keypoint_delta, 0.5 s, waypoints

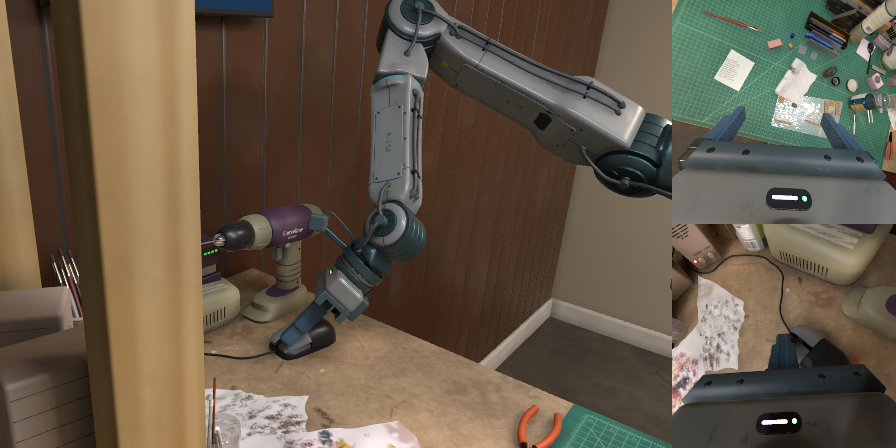R -41 427 724, -66 74 -12, -1 16 99, 0. L 736 226 219, -39 85 -34, -87 -22 44, 110. Camera 463, 2 33 94, 100 -5 0

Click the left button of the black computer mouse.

R515433503502496460502509539 L499500500
